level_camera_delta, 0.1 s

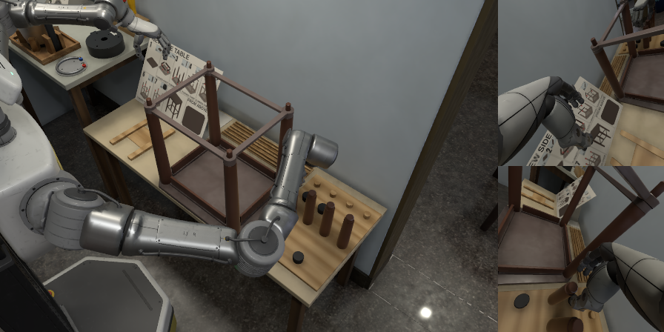R 143 1019 891, 0 100 -1, -28 0 96, 52, tips 13 16 134, 25 85 135, 7 85 135, -11 85 132. L -346 865 1320, 0 100 0, -98 0 -20, 65, tips 12 -10 134, 25 -91 135, 7 -91 135, -12 -92 131. Base. Camera 1218, 0 74 67, 100 0 0

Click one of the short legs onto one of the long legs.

R501504500500500500501t500500500i500499500m500501500r500500500 L500500500500500500501t500500500i500500500m500500500r500500500 B500500500
